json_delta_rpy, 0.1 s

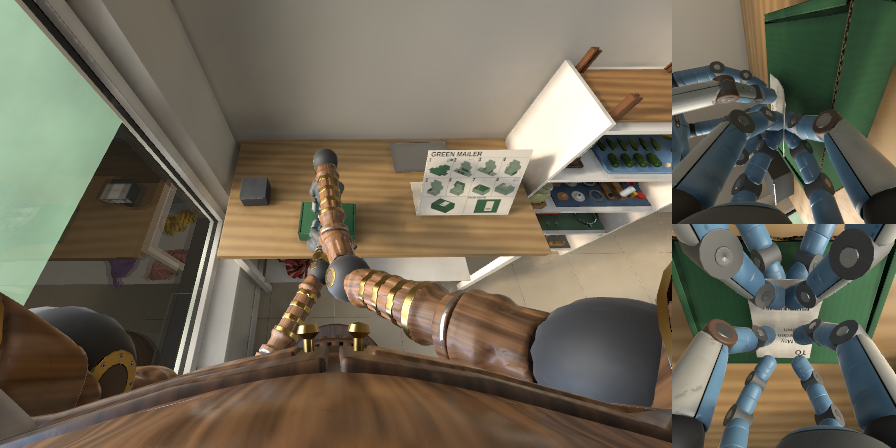R 680 25 957, 0 0 -100, 75 66 0, 35, tips 0 -27 179, 28 0 179, 0 28 179, -28 0 179. L 605 31 954, 89 -5 -46, -37 -68 -63, 1, tips 0 10 178, 10 0 178, 1 -11 178, -10 0 179. Base. Head -1 62. Camera 99 1 1895, 47 -1 -88, -2 -100 0

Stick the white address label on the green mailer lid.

{"right": {"position": {"x": -0.4, "y": 0.2, "z": -4.5}}, "left": {"position": {"x": -0.3, "y": -0.7, "z": -0.9}, "rotation": {"roll": -0.1, "pitch": 0.4, "yaw": 0.2}, "thumb": {"thumb_x": 0.0, "thumb_y": -2.0, "thumb_z": -1.0}, "index": {"index_x": -4.0, "index_y": 0.0, "index_z": -3.0}, "middle": {"middle_x": 0.0, "middle_y": 2.9, "middle_z": -1.9}, "ring": {"ring_x": 3.0, "ring_y": 0.0, "ring_z": -3.0}}}
